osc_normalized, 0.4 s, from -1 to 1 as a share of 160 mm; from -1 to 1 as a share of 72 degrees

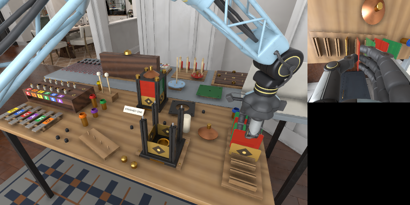R 633 -561 115, 11 -2 -99, 98 -16 11, 0, tips 0 -13 175, 30 9 178, 0 10 177, -30 9 178. Base. Camera 99 -362 541, 81 25 -53, 27 -96 -4

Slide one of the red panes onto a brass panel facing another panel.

[-0.005, 0.004, 0.090, 0.000, 0.000, 0.000, 1.00, 0.000, 0.082, -0.048, 0.000, -0.049, -0.025, 0.000, -0.052, -0.023, 0.000, -0.050, -0.024, 0.000, 0.000, 0.000]
